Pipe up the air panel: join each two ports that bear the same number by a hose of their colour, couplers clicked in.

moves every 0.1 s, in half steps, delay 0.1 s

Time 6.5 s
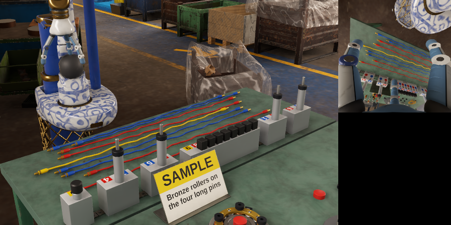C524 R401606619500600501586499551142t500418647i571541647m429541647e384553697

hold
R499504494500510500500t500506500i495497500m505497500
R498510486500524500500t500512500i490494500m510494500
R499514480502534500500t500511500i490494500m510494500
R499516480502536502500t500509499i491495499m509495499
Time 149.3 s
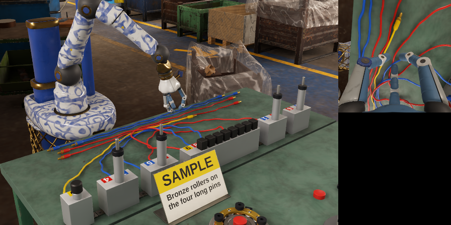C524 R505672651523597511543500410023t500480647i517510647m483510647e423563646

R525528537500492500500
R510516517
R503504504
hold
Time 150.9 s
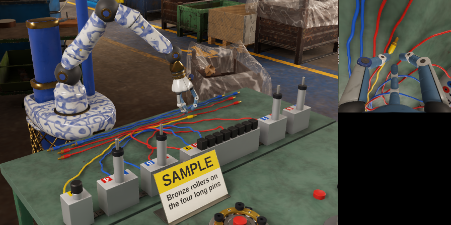C524 R519678662524597491545481413023t500480647i517510647m483510647e438570660

R544516528465506497500
R540520525467506497500
R529526518477502495500
R512530510490500497500
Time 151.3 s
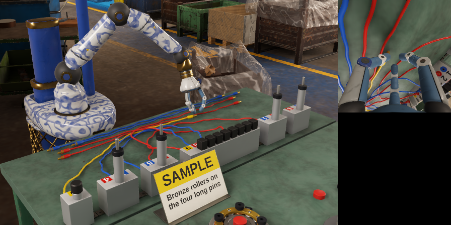C524 R528682667525591466541458419023t500480647i517510647m483510647e447577676

R490520503496500499500
R472506502
R461500495
R460500488t500498501
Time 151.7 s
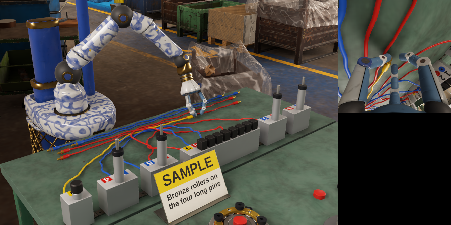C524 R527686668526589462541454421022t500482646i517510647m483510647e448579680

R461500481t500497501
R463500479e482480486
R467502479
R471502480502500502500
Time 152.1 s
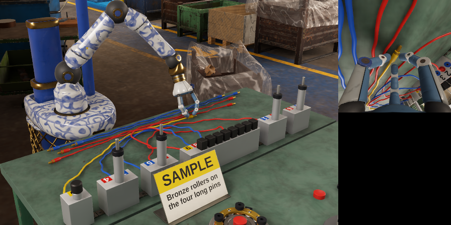C524 R518685665527588462541454421023t500481646i517510647m483510647e443574679

R482504486514498502500t500497501
R494504489527496504500
R501504490533496503500
R503506492535496503500t500496502
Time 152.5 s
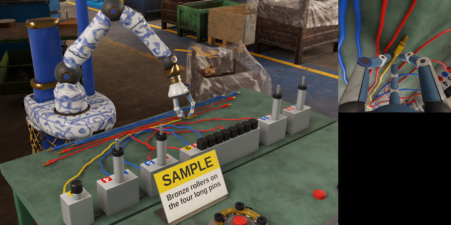C524 R514686662526591469542460418022t500482646i517510647m483510647e441571672

R503506493535494503500t500496502
R503506493533494503500t500495502
R503508493533494503500
R503508493533496503500t500494502
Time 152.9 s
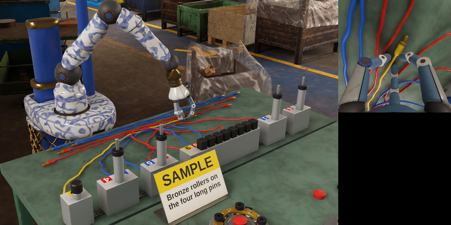C524 R514687661524597497546485413022t500482646i517510647m483510647e440571655

R503506495522498501500t500495502
hold
Rm497502502
Rt500499501m496502503
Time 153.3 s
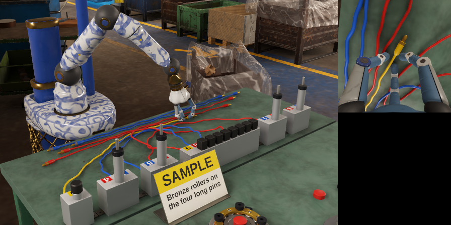C524 R514687660523597512548499412023t500478647i517510647m485508645e439574644

Rt500503500i497499500m498501502
R502506502t500507499i496498500m501499502
R502508502t500508499i495498500
R502510500t500507499i495497500m501499501
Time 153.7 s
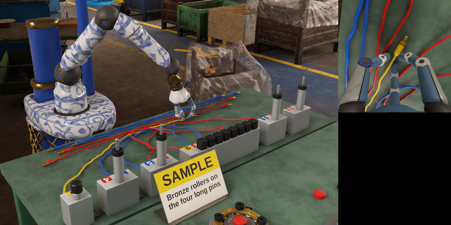C524 R514687661523597512548500412019t500480647i515509647m487508645e439574644

Rt500505500i496497500m501499502
Rt500505500i495497500m501499502
Rt500505500i495497500m501498502
Rt500506500i495497500m502498501
